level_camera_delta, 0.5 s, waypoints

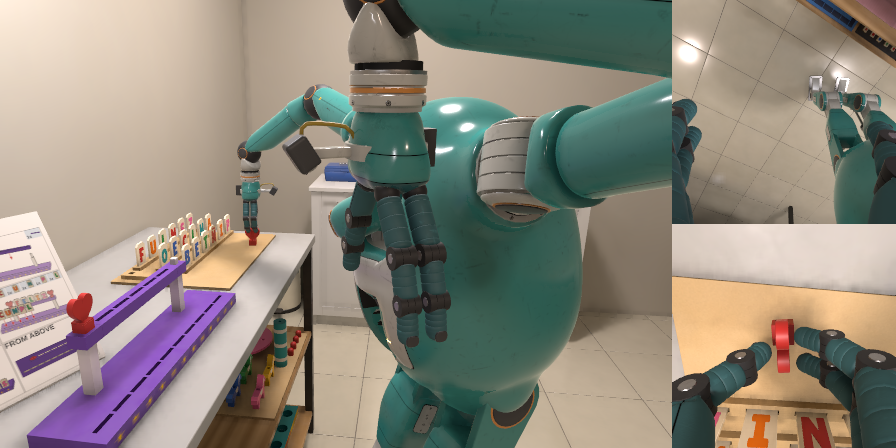R -262 419 1443, 0 100 -1, 1 -1 -100, 18, tips 0 -18 146, 12 16 147, -12 17 147. L 40 163 381, 0 100 0, -32 0 95, 126, tips 0 75 145, 12 -74 147, -12 -74 147. Base. Camera 488, 0 27 96, 100 0 0

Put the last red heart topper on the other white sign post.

R500513500500500500482t500510500i500491500m500492500 L500500500
